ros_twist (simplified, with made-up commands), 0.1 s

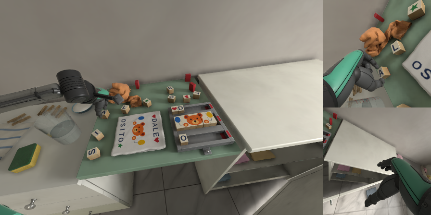R 353 -408 312, 0 0 -100, 100 0 0, 96, tips 15 -12 123, 21 106 124, 4 106 125, -13 107 122, -28 104 102. L 483 370 38, -7 33 -94, -98 -20 0, 18, tips 15 -23 124, 15 -69 125, 6 -43 74, -10 -40 66, -21 -39 59. Base. Head 15 28. Camera 212 23 375, 68 22 -70, 24 -97 -7

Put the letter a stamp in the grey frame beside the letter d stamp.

right_twist: {linear: {x: 0.000, y: 0.000, z: 0.000}, angular: {x: 0.00, y: 0.00, z: 0.00}}
right_gripper: {position: 0.096}
right_thumb: {thumb_x: 0.000, thumb_y: 0.000, thumb_z: 0.000}
right_index: {index_x: 0.000, index_y: 0.000, index_z: 0.000}
right_middle: {middle_x: 0.000, middle_y: 0.000, middle_z: 0.000}
right_ring: {ring_x: 0.000, ring_y: 0.000, ring_z: 0.000}
right_little: {little_x: 0.000, little_y: 0.000, little_z: 0.000}
left_twist: {linear: {x: -0.001, y: -0.006, z: -0.029}, angular: {x: 0.00, y: 0.00, z: 0.00}}
left_gripper: {position: 0.014}
left_thumb: {thumb_x: 0.001, thumb_y: -0.012, thumb_z: 0.000}
left_index: {index_x: 0.001, index_y: 0.016, index_z: 0.004}
left_middle: {middle_x: 0.000, middle_y: 0.000, middle_z: 0.000}
left_ring: {ring_x: 0.000, ring_y: 0.000, ring_z: 0.000}
left_little: {little_x: 0.000, little_y: 0.000, little_z: 0.000}
cmd_vel: {linear: {x: 0.000, y: 0.000}, angular: {z: 0.00}}
head: {pan: 0.00, tilt: 0.00}
